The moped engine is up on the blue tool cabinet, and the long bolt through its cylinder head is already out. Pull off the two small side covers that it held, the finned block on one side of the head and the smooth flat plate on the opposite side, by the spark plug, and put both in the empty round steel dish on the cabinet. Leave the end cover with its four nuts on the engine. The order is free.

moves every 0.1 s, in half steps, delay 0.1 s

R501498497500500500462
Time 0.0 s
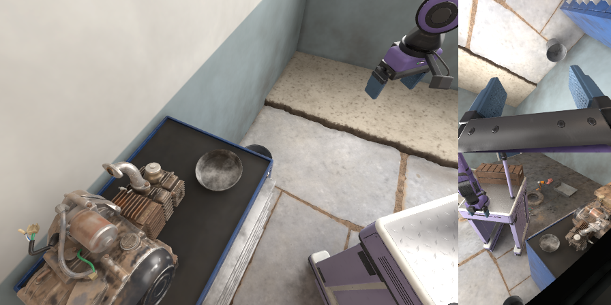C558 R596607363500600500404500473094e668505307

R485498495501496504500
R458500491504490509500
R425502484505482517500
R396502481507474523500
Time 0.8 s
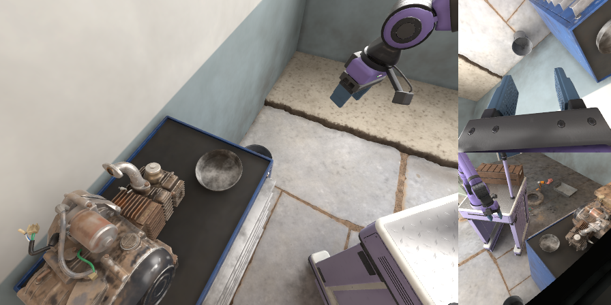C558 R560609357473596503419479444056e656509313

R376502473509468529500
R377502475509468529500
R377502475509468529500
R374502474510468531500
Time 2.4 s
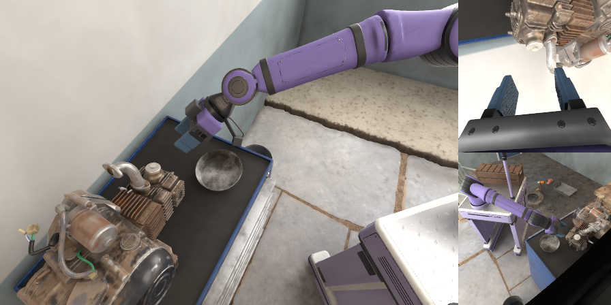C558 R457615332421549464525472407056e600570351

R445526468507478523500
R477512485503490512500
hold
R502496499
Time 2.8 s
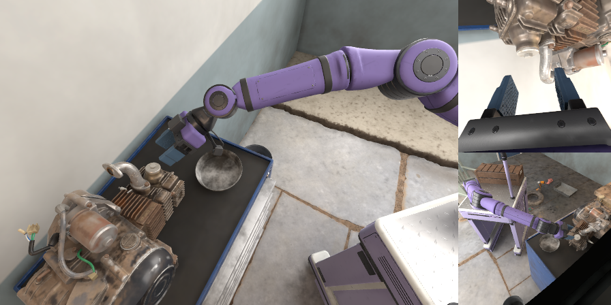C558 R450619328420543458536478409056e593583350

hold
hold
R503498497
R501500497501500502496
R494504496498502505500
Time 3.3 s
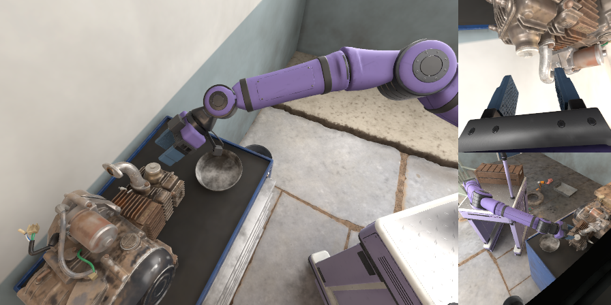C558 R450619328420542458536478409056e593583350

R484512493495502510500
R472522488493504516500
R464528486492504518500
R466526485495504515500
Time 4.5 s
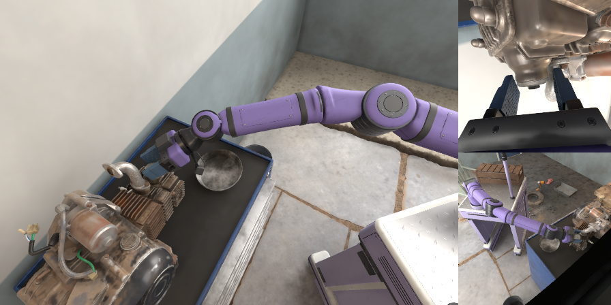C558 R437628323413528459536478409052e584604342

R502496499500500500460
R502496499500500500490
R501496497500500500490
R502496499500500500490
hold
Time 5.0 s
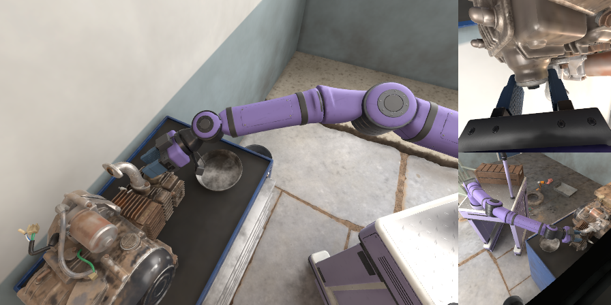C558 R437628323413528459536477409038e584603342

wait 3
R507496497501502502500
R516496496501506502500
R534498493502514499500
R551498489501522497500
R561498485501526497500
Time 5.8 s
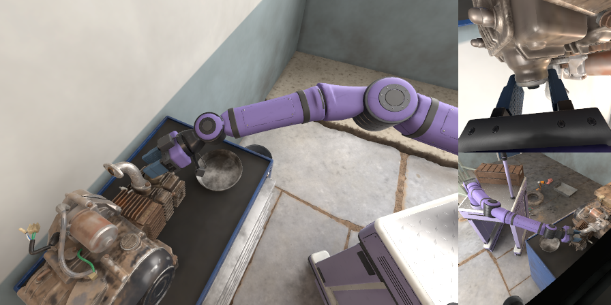C558 R438628323411527463532478408039e586601347

R561500480501524497500
R560500477501522497500
R559500475501522497500
R557502471501522497500
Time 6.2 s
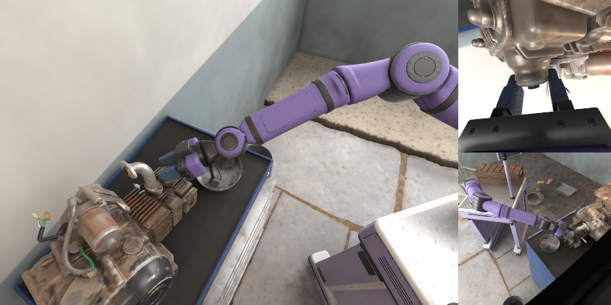C558 R450628320405527483510477403039e595580352

R555502470501522497500
R552502469501522497500
R548502468501520497500e508454471
R538502472501516497500e505468479
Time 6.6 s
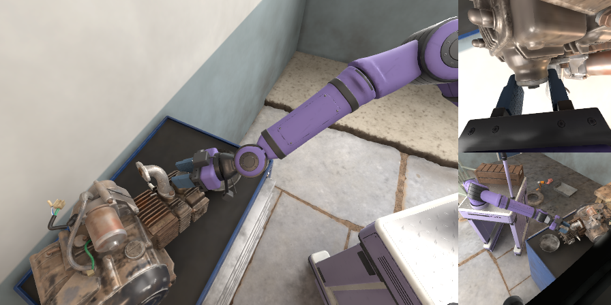C558 R459628316404527499494477403039e598570347

R529502480501510497500
R518502486
hold
hold
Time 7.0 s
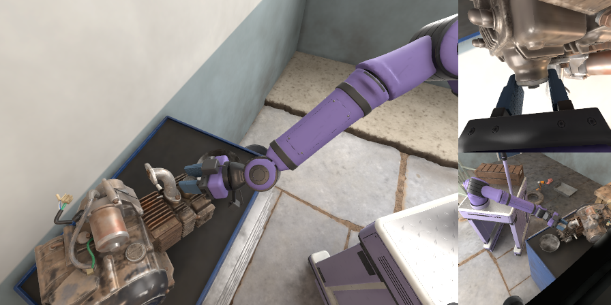C558 R464628313404527508486477404039e598566345

R509500494501500497516
R506498498
R504498499
R504496499
R520492496
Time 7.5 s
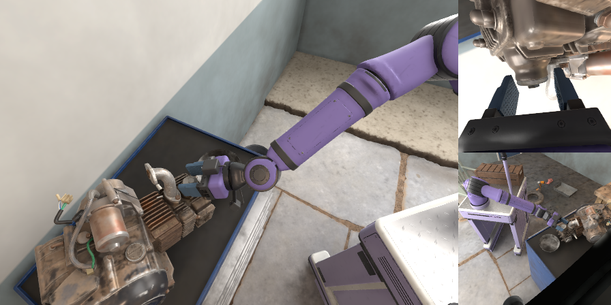C558 R464628313404527508486477404055e598566344

R538488494
R556488484495508493500
R566496470490516487512
R558510451480528478500e507446446
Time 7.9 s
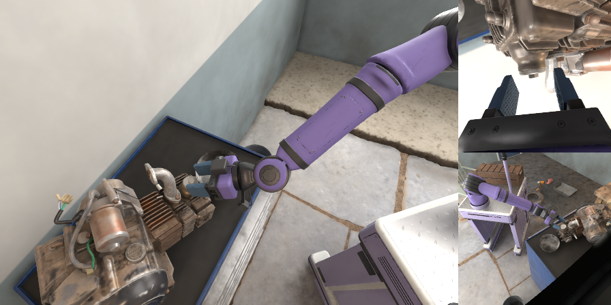C558 R471626311405530509483476404055e602560344

R548528436473538470500e488462425
R536544428472542466500e474484422
R528554429472542466500e464510435
R518568431474538467500e454536447
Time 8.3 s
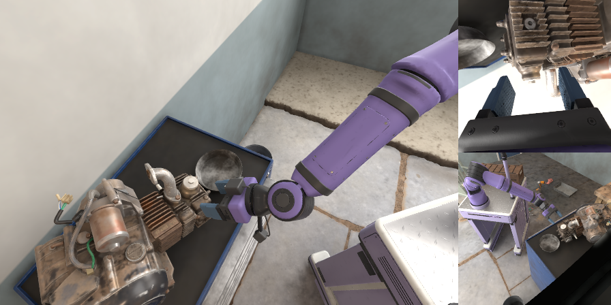C558 R482634297420554526451466420067e599553328

R511572434476534471500
R507548457485522482500
R502516484495508493500
hold
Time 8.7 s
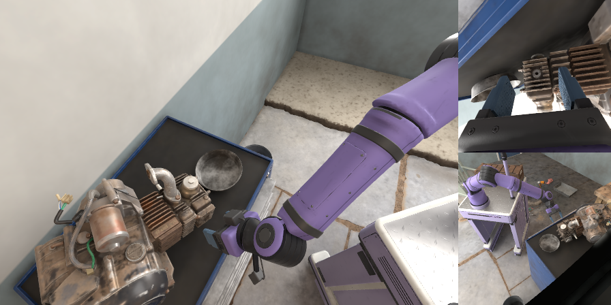C558 R484646287436570532431466436067e592560322

R502496499
hold
R504496499
R500500500500500500496
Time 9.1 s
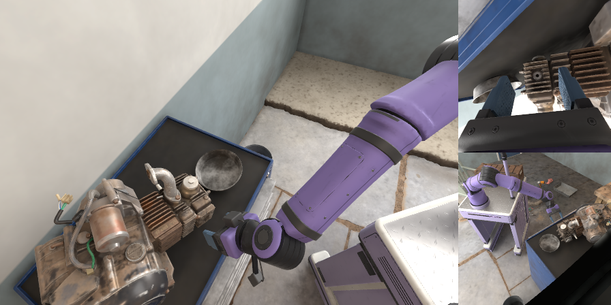C558 R484646287437571532430467437067e592560322

R492504507
R482510515
R476516522
R475518523
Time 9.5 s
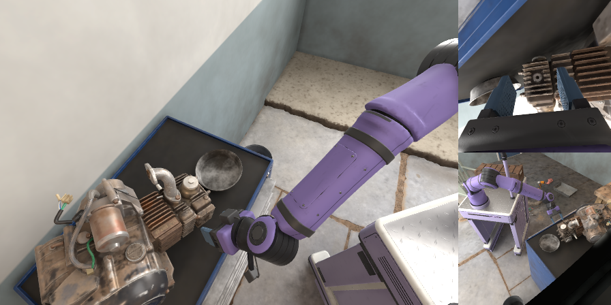C558 R480649290437571532430467437063e590563322

R479514517
R487508510
hold
hold
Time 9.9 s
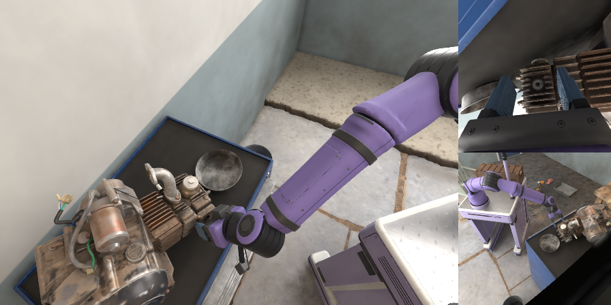C558 R477651292437571532430467437063e588567323

R503496501501500502460
R501498502501500502460
R500498500500500500460
R503498501500502500490
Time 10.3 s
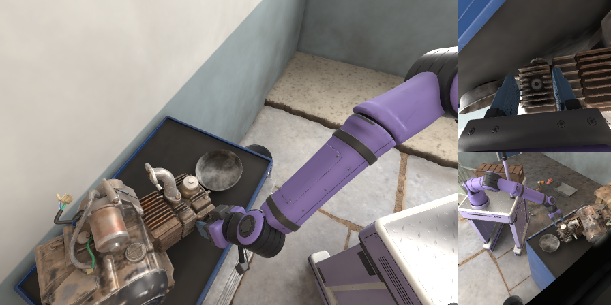C558 R476651292437570532431466436050e588566323

R503500501500502500490
R503500501500500500490
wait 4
R506500498
R510498494
R522494485495504498500
R534488482490508497500
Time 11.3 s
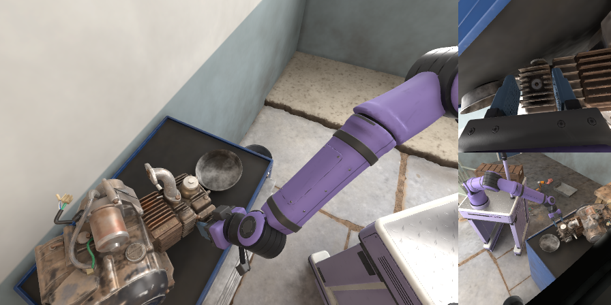C558 R478651291437571532430466437050e589565323

R548478492478514494500
R560474511463520489500
R564482544449528484500e548484591
R560494571439536481500e554506616
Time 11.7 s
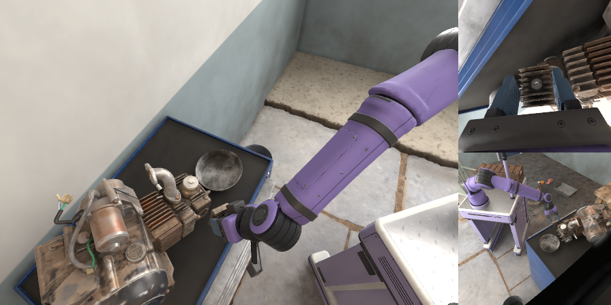C558 R488647292445580523421460454050e594560328

R538498586434538481500
R513494583433538483500
R483492582433538483500
R458490579435536482500
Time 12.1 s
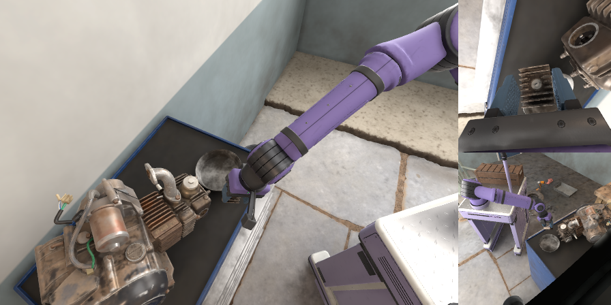C558 R493646312462592490408462505050e604570357

R441488579434536481500
R432486578435538482500
R431486576438536484500
R437486570442534484500
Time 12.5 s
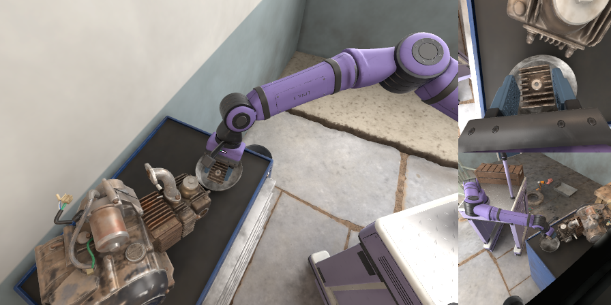C558 R479644330468584456410488543050e599594363

R460490546461524489500
R483496517484510498500
hold
hold
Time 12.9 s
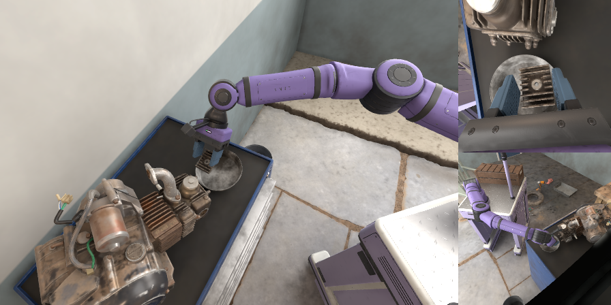C558 R473644336466577445415500553050e594602360

R504496499
hold
R504500499
R506512498
R507528497
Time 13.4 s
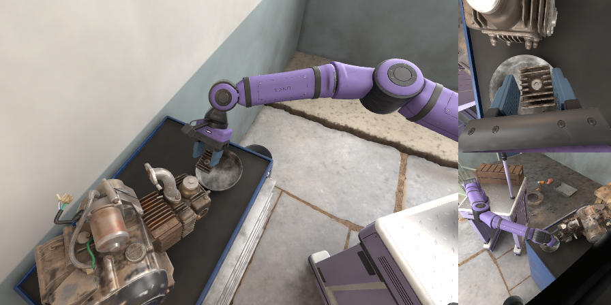C558 R473644336466577446415500553050e595602360

R507542497
R507546495
R507538495
R503524497500500500510
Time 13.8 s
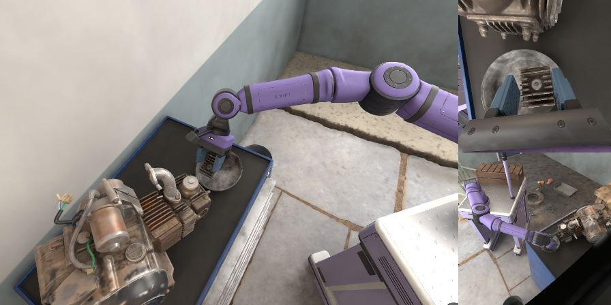C558 R474653336466577446415500553050e595607362

R502510499
hold
hold
hold
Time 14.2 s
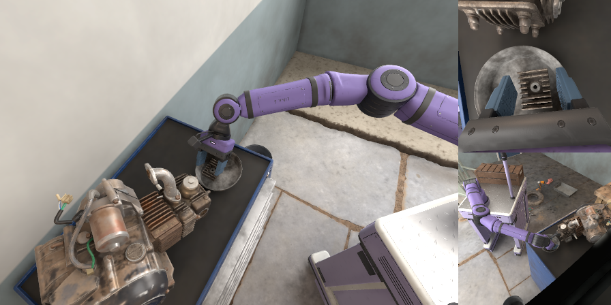C558 R475656336466577445415500553060e595608362

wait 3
R504494499
R506494498
hold
hold
R501476497497504499500
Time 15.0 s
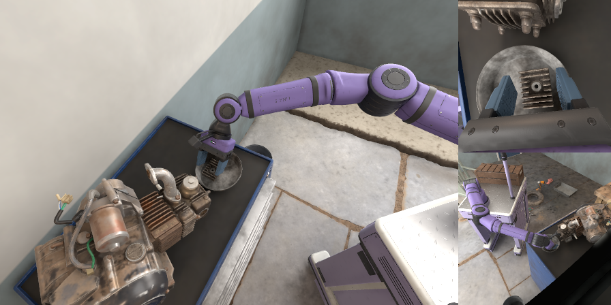C558 R475656336466577446415500553060e596608363

R501454497491510495500
R497448497480522486500
R490452495469536480500
R483462494460548475500e498516501
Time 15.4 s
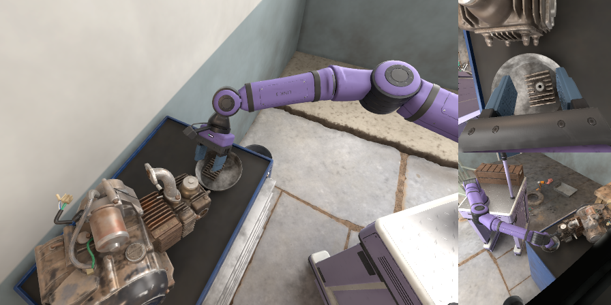C558 R474648335465573442423513562060e596605363

R481472495454554471520e500528504
R480482497451556468500e501536508
R477484496449556468500e504532509
R475486497450558470500e506526510
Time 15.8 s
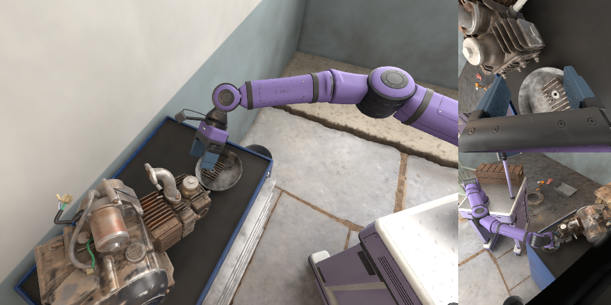C558 R469642335455561435460551576080e596610363

R474488495451558468500e507524512
R474490493451556468500
R470496490452554470500e501518502
R459506482457552472500e488518485
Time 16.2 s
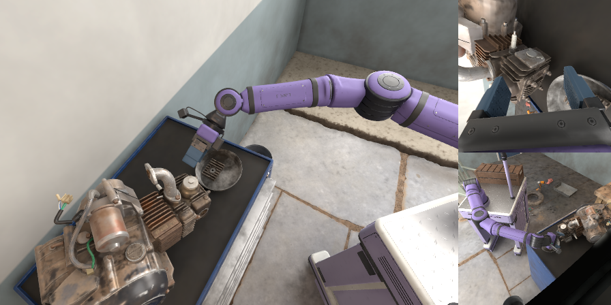C558 R463641334441550437506581558080e597614365

R453516473463544476500e476512471
R468512478478526487500
R490504491492510497500
hold
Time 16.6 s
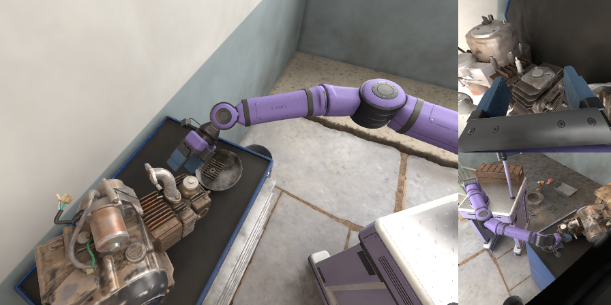C558 R455644330432545443531589533080e593617360

R504496499
R501496497
R494500491
R489508483
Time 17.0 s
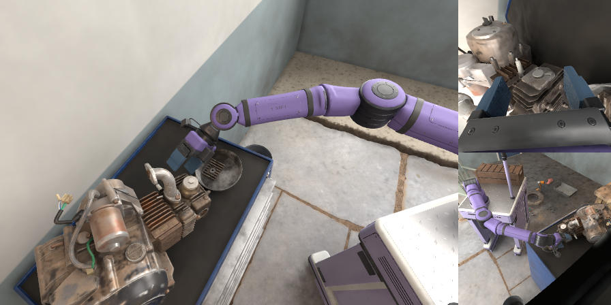C558 R454644329431545443531589533080e593617360

R481514473
R477516468
R478514472
R483510479
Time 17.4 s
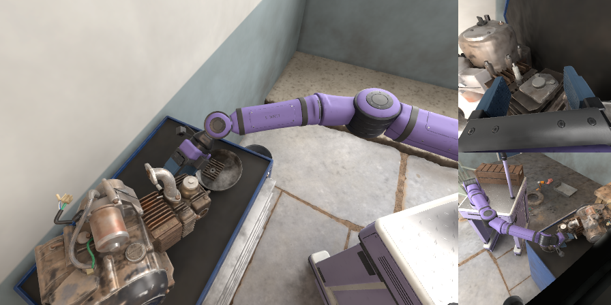C558 R450648324431545443531589533080e588620352

R490504487
hold
hold
R502498499500500500460
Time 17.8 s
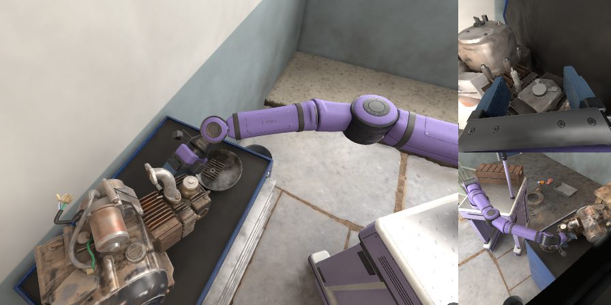C558 R448649322431545443531589533080e587621350

R501498497500500500460
R501498497502500499460
R502500499502500499460
R502500499502500499460
R502500499502500499460
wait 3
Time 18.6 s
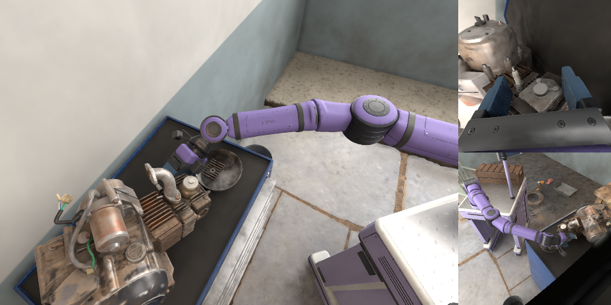C558 R448648322431544442530589533075e587621350

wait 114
R502500499502502499510
hold
hold
R503496497
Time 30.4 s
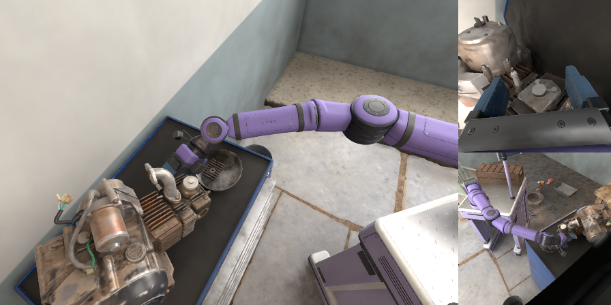C558 R448649322431545443531589533085e587621350

hold
R503498501
R500500504500500500489
hold
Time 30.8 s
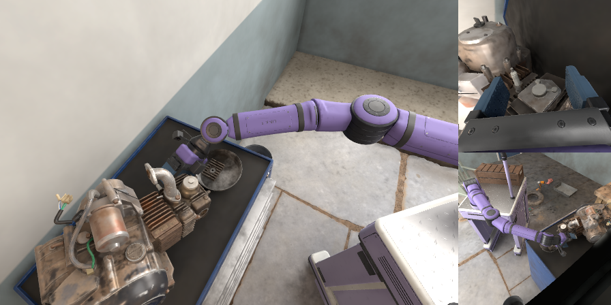C558 R448649323431545443531589533085e587621350

hold
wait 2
R504498499
R505498496500500500460
R507498495500500500460
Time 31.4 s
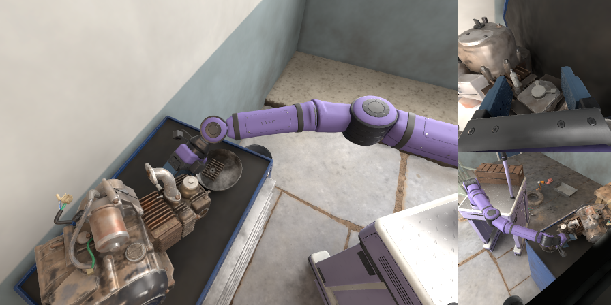C558 R448649323431545443531589533074e586621349

R505496496500498500460
R505494496500498500490
R504494494500500500490
R505494496500500500490
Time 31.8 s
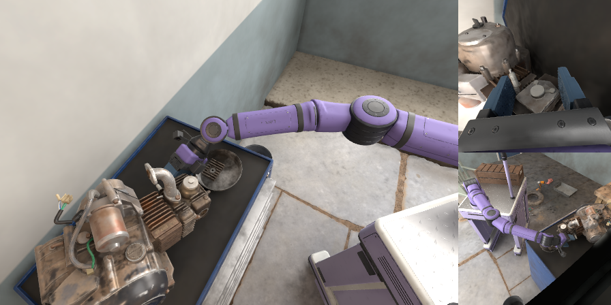C558 R448649323431545443531589533065e587621350

hold
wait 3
R501494497
R501494504
R507492517503500501500
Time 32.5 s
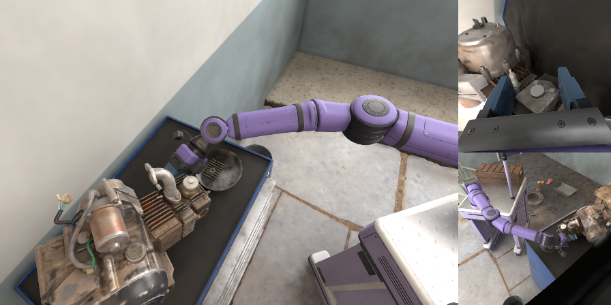C558 R448649323431545443531589533065e587621350

R519488533506500500500
R542484546508498499500
R559482558511498500500
R567482562515498500500
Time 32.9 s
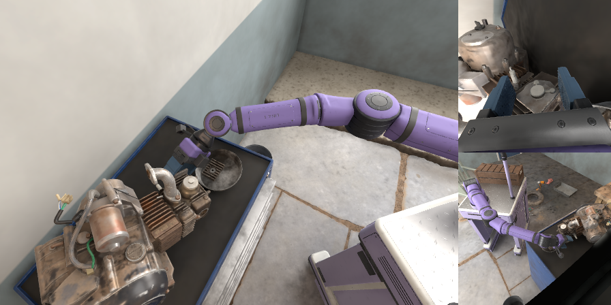C558 R452648329432548445531588537065e590619356

R567484551521496498500
R560486532536494499500
R556488517552492497500
R549492500563492497500
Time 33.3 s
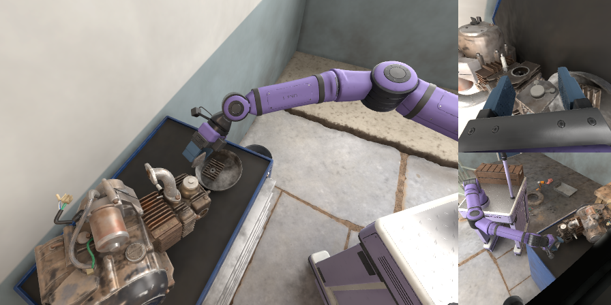C558 R465645340433556452530580552065e603609371

R546494493569492496500
R544498485572490498500
R541498480574490497500
R538498477574492497500
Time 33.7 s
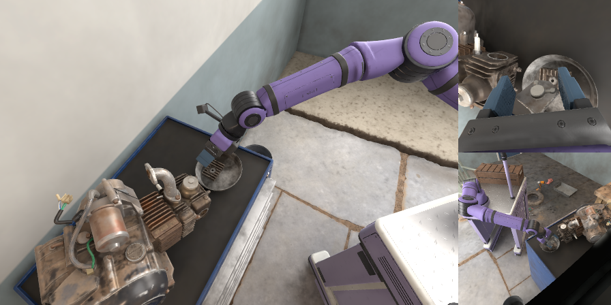C558 R476644339436576486525538589065e606575363

R532496472568494497500e483382384
R521494481542496498500e488430421
hold
R504498499502500499500
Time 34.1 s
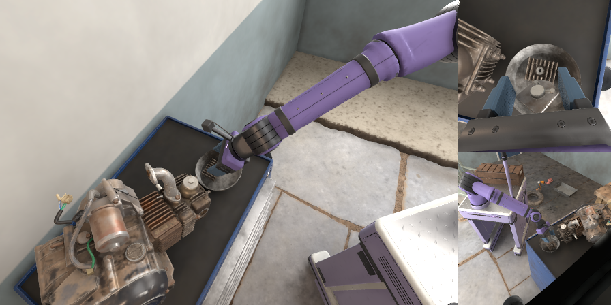C558 R481644335437577513521501598065e605559348

R503498497
R501500497
R501512497
R498528494
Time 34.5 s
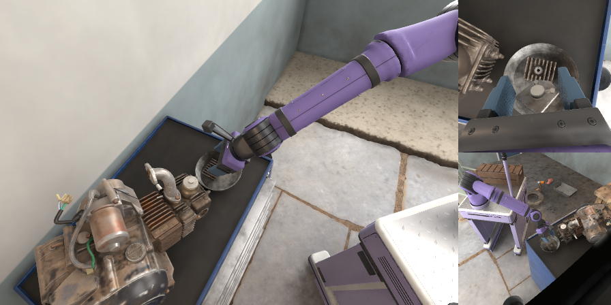C558 R481645335437577513521500598065e604559347

R498542494
R498548494
R504542494
R509528496
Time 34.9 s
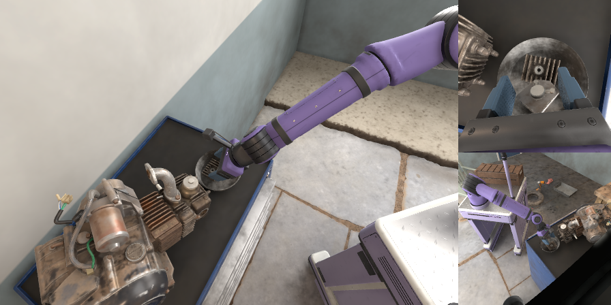C558 R480653334437577513521500598065e601563346

R514520497
R516516496500500500510
R511508496500500500508
hold
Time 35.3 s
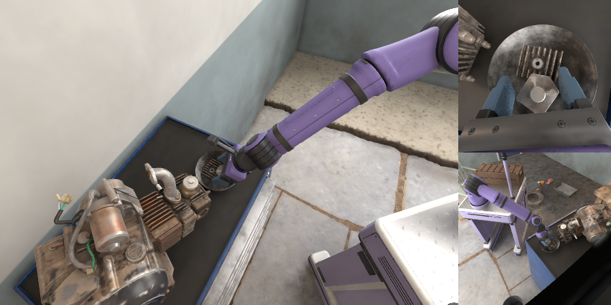C558 R483658333437576513521500598075e600563345

hold
hold
hold
R504480499
R503458497500498500500
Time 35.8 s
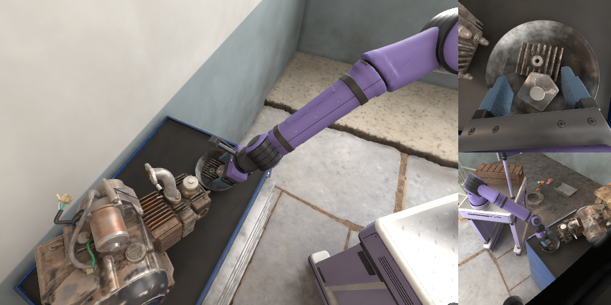C558 R483659333437577513521500598073e600563345

R505440485
R507440469500496500500
R514454437502492499500
R520476408500488500460
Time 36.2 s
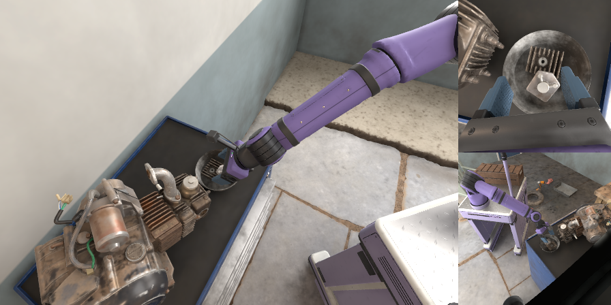C558 R484648330437577512519500598073e604557345

R522486391500486500460
R522492392500488500460
R513494396500488500460
R500498412500488500473
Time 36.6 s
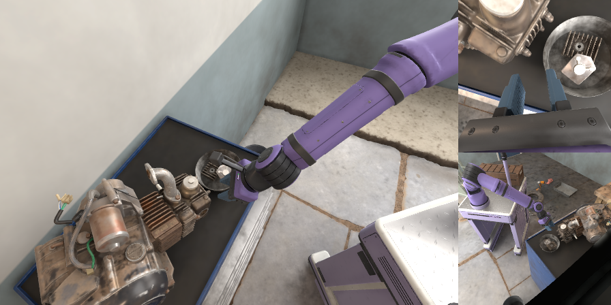C558 R488645309436577506510500599027e604551337

R473508436500490500500
R451516463
R463512482500498500500
R489502494
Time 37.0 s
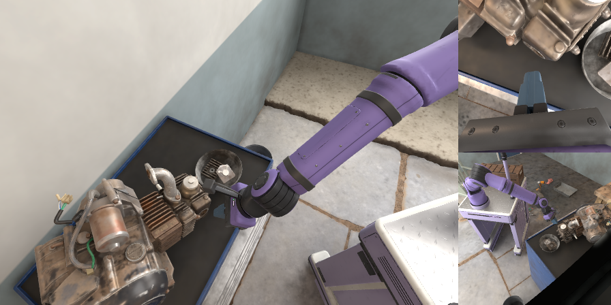C558 R481648295436577502504500600000e596558331

hold
hold
R497496503
R493496509
